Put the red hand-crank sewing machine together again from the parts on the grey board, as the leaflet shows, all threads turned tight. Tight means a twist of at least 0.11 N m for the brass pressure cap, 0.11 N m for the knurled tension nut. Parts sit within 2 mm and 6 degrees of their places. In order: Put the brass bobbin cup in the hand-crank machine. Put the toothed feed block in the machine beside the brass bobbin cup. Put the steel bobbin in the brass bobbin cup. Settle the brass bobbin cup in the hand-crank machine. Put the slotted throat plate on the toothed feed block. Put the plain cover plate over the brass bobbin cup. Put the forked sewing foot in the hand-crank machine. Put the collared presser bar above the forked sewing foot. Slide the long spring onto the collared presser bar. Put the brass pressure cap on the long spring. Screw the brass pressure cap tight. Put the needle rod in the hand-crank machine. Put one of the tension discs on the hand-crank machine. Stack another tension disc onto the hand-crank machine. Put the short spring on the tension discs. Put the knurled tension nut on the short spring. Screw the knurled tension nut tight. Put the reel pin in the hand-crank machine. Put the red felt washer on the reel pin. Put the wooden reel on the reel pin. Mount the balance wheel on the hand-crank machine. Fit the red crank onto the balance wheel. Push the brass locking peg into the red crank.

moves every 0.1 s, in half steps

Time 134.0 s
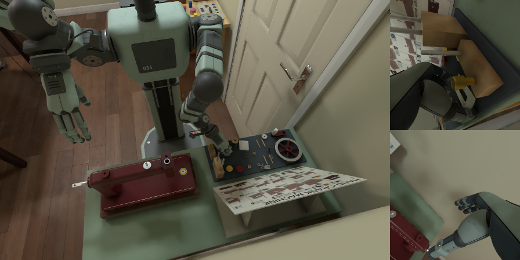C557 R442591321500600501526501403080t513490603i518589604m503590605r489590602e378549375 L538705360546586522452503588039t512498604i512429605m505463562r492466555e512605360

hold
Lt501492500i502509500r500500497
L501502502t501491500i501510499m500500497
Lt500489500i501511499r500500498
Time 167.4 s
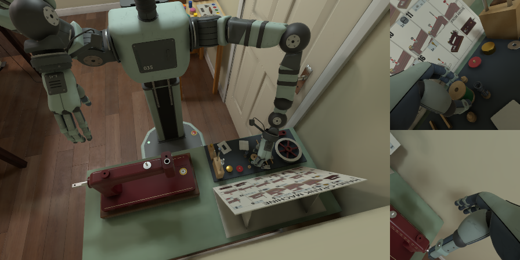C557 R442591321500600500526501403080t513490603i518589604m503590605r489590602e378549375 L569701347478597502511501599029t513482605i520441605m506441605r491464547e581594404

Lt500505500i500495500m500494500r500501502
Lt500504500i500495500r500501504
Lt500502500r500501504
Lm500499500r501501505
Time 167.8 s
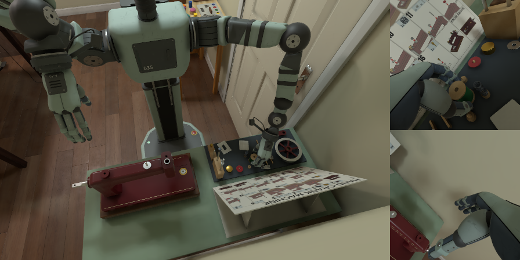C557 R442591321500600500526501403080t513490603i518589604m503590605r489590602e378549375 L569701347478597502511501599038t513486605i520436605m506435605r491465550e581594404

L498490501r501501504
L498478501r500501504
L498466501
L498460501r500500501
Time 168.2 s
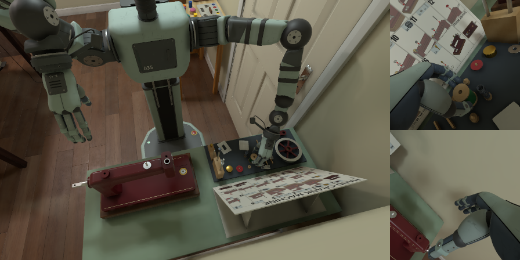C557 R442591321500600500526501403080t513490603i518589604m503590605r489590602e378549375 L569696347478597502511501599038t513486605i520436605m506435605r491466555e581590406

L498472501
hold
hold
hold
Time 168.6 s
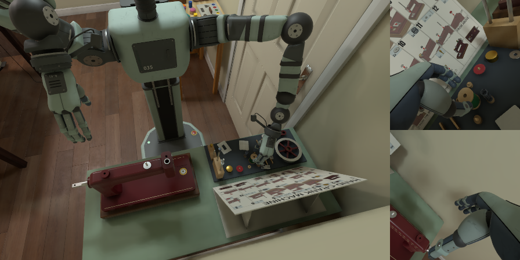C557 R442591321500600500526501403080t513490603i518589604m503590605r489590602e378549375 L569693347478597502511501599038t513486605i520436605m506435605r492466555e581588407

Lt500502500i500497501m500502499
L498498504t500508501i498490502m499513492
Lt500517500i496481500m499524478
Lt500521499i494480498m500525464
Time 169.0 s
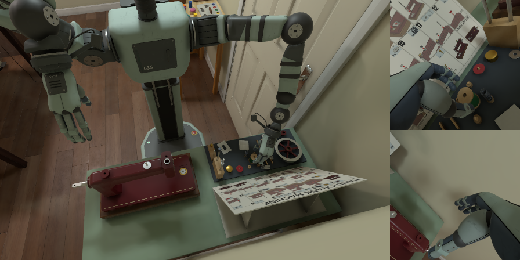C557 R442591321500600500526501403080t513490603i518589604m503590605r489590602e378549375 L569693347478597502511501599044t513493605i518426607m504448597r492466555e581588407

Lt500517498i495485497m501516468
Lt500510498i496492498m501504482
Lm500502493
L498498501m500500496
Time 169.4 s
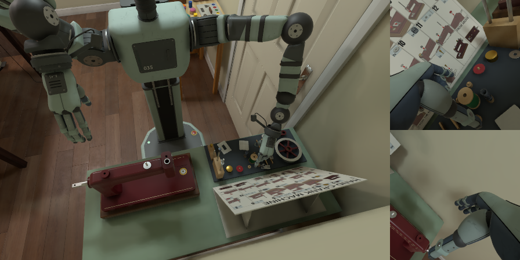C557 R442591321500600500526501403080t513490603i518589604m503590605r489590602e378549375 L569693347478597502511501599060t513510603i513411604m505463566r492466555e581588407

Lt500495501i500501500
L487494506499496503500t500492501i500504501
L474490515497490507500t500492501i500505501
L467490522497484509500i500505500
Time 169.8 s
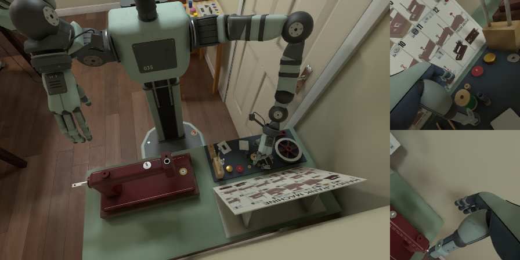C557 R442591320500600501526501403080t513490603i518589604m503590605r489590602e378549375 L566692348475597500508502600050t513503604i513417606m505463563r492466555e581587409

L463490524497482514500i500502500
L463494524497478517500i500500499
L462498525495474518500i500498499
L463502524493474519500i500497498
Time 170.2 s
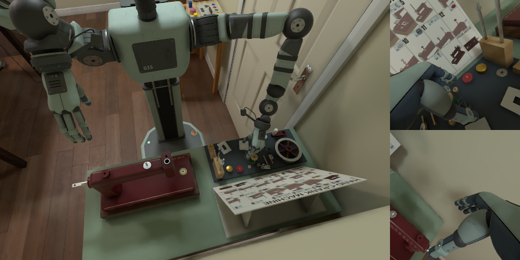C557 R442591321500600500526501403080t513490603i518589604m503590605r489590602e378549375 L558691353464593492490505599046t513502604i513423607m505463563r492466555e584589416

L463506524493474519500i500497498
L463508524496474519500t500498500i500494498
L464510522496474519500t500493501i500498500m500500498r500500499
L463512520493474519500t500501500i500494498m500500499r500500501
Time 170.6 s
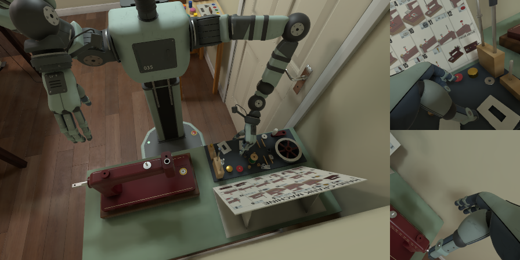C557 R442591321500600500526501403080t513490603i518589604m503590605r489590602e378549375 L550693358454586480470505595045t513500605i513421607m505463562r492466555e587597422

L462514523495476518500t500502500i500498499
L465514523496478515500i500499499m500500501r500500501
L468516521496480512500t500497500i500501500r500500499
L473514518497486509500t500501500i500498500r500500499
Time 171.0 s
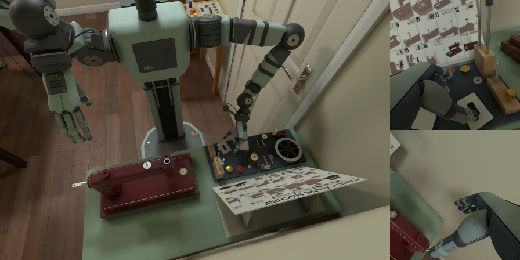C557 R442591321500600500526501403080t513490603i518589604m503590605r489590602e378549375 L542697362448580469453504588047t513501605i513420606m505463562r492466556e588607425

L475514517497490509500t500499500i500501500
L483508511499494506500t500502500i500501500
hold
hold
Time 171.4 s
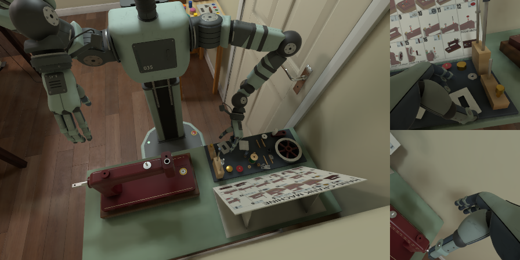C557 R442591321500600500526501403080t513490603i518589604m503590605r489590602e378549375 L539699364447577465449503586047t513501605i513420606m505463562r492466555e588612423

hold
L498504501
L498508501
L498508501
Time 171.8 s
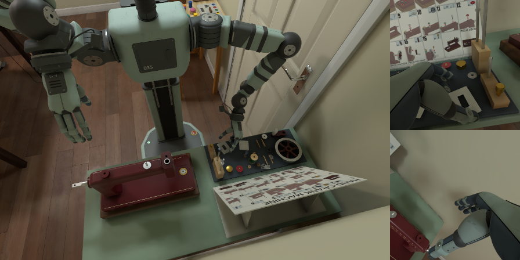C557 R442591321500600500526501403080t513490603i518589604m503590605r489590602e378549375 L539700364446577466449503586047t513501605i513420606m505463562r492466555e588613422

L498510501497500499500
L497510502
L497508502
L498510501500498500500
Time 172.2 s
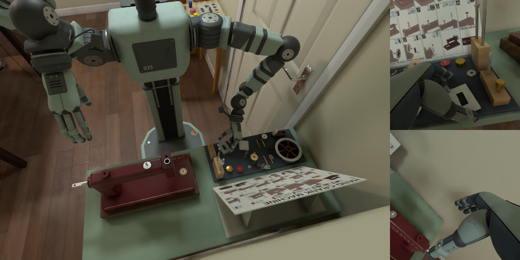C557 R442591321500600500526501403080t513490603i518589604m503590605r489590602e378549375 L538702364447577465449504586047t513501605i513420606m505463562r492466555e587615420

L498510501
L498510501
L498508501
L498506501
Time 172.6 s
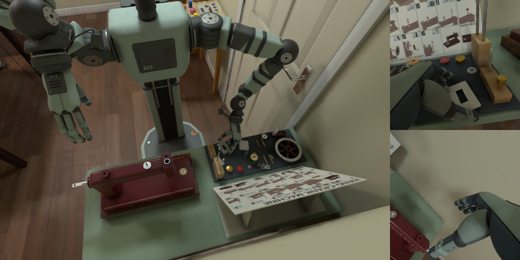C557 R442591321500600500526501403080t513490603i518589604m503590605r489590602e378549375 L538705364447577464448504586047t513501605i513420606m505463562r492466555e586617418

L498506501
hold
L499502503
L498502501
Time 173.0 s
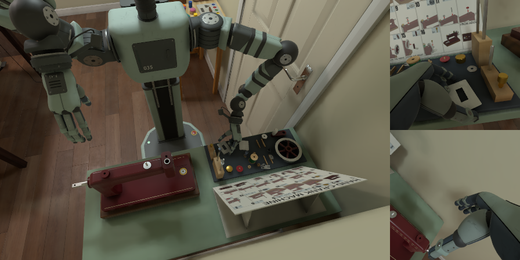C557 R442591321500600500526501403080t513490603i518589604m503590605r489590602e378549375 L538706364447577464448504586047t513501605i513420606m505463562r492466555e586618418

L498504501
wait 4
Li500500499
hold
hold
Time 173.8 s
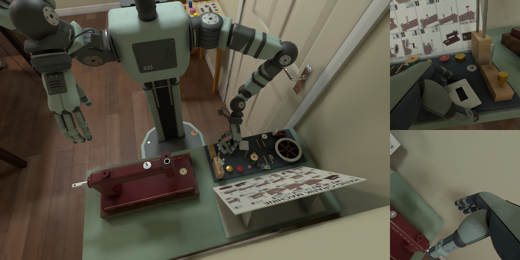C557 R442591321500600500526501403080t513490603i518589604m503590605r489590602e378549375 L538706364447577464448504586047t513502605i513421605m505463562r492466555e586619417

hold
Lt500498500i500504501
Lt500496500i500507501
hold
Lt500497500
Lt500497500
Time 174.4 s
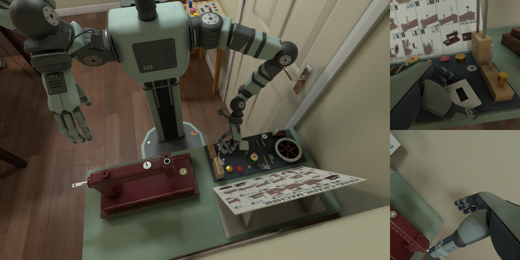C557 R442591321500600500526501403080t513490603i518589604m503590605r489590602e378549375 L538706364447577464448504586040t513497605i513425606m505463562r492466555e586619417

Lt500497500
Lt500502500i500503500
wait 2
Li499503500
Lt500501500i499504500
L497502502
Lt500501500
L498500504t500501500
hold
Lt500501500
hold
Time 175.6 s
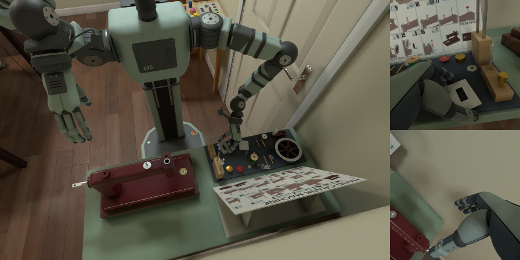C557 R442591321500600500526501403080t513490603i518589604m503590605r489590602e378549375 L538706364447577464448504585044t512502605i513427606m505463562r492466555e586619417

hold
Lt500501500
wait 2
Lt500499500i499500500
Lt500495501i500505500m500500499
Lt500490501i500509500m500500497r500500498
L498500501t500489501i500512500
Lt500494501i500508500m500500497r500500498
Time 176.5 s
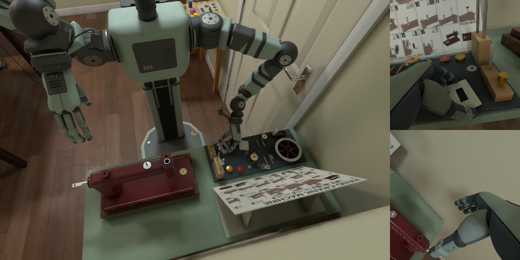C557 R442591321500600500526500403080t513490603i518589604m503590605r489590602e378549375 L538706364447577464448504585037t513497605i513431606m505463560r492466553e586619417

Lt500496500m500500497r500500498
Lt500494499i500505499r500500498
Lt501492499i500507499m500500497r500500498
Lt500491500i500509499r500500498
L498500501t500488499i500511498m500500497r500500498
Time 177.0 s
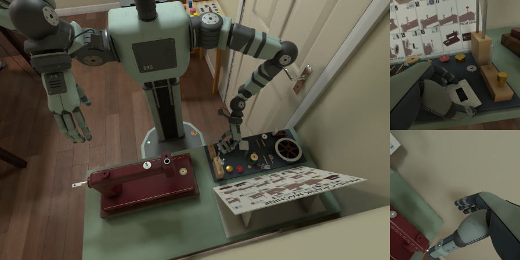C557 R442591321500600500526501403080t513490603i518589604m503590605r489590602e378549375 L538706364447577464448504586034t513495605i513433605m505463556r492466551e586619417

Li500512498r500500498
Lr500500498
Lt499494500i500507499r500500499
Lt499502500i501500500m500500501r500500501
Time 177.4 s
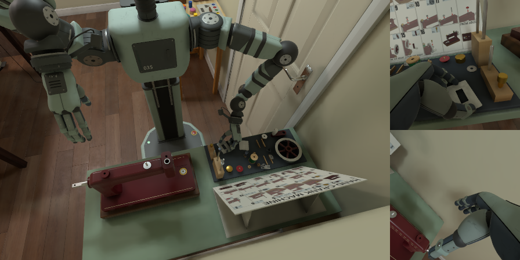C557 R442591321500600500526501403080t513490603i518589604m503590605r489590602e378549375 L538706364447577464448504585030t515492605i513435605m505463555r492466549e586618417

Lt499503500i501498500
Lt498504500i500497500
Lt498504500i500497500
Lt498505500i500497500
Lt498507500i500496500
Lt497508500
Lt496508500
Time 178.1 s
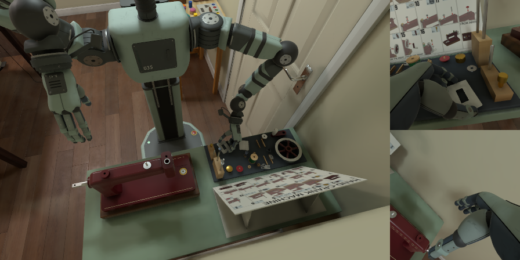C557 R442591321500600500526501403080t513490603i518589604m503590605r489590602e378549375 L538706364447577465448503586039t515498605i513429605m505463555r492466550e586618417

hold
L500498500497500499500t500498500
L498500501495500496500t501496500
L499500503494500494500t501495500i500498500m500500502r500500502
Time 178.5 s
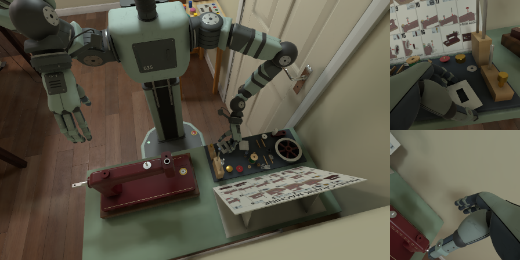C557 R442591321500600500526501403080t513490603i518589604m503590605r489590602e378549375 L538706364448577463448506585041t513500605i513429605m505463555r492466550e586620417

L499500503496500498500i499496500m500500504r500500503
Lm500500503
Lt499498500
Lt499498500
hold
Lt499497500
Lt499501500i500504500m500500504r500500503
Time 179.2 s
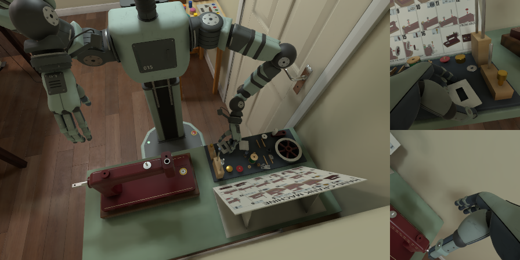C557 R442591321500600500526501403080t513490603i518589604m503590605r489590602e378549375 L538706364448577462449508585041t513498605i513425605m505463558r492466553e585621417

Li500506500
hold
Li500506500
Lt500498500i500503500
Lt500493500i500506500m500500499r500500498
Lt500492500i500506500m500500497
